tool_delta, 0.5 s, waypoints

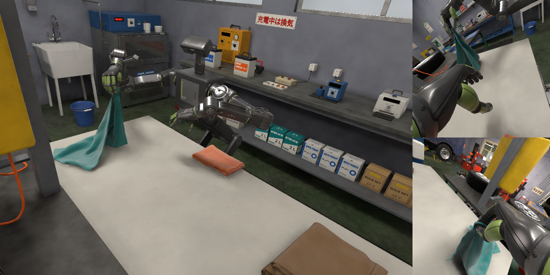R -418 440 1235, 15 92 -37, -21 -34 -92, 0, tips 16 44 122, 20 59 126, 4 58 126, -13 51 122, -27 52 109. L -82 583 1185, -20 95 22, 94 26 -23, 67, tips 15 -6 125, 21 -88 126, 4 -88 125, -13 -89 121, -27 -89 109. Base. Camera 1549, 4 47 88, 100 -8 0

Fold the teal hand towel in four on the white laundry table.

R540487441487517512500t504528485i499477490m500488494r500500500l500500500 L500500500500500500499t500500500i500500500m500501500r500500500l500498500 B500500500
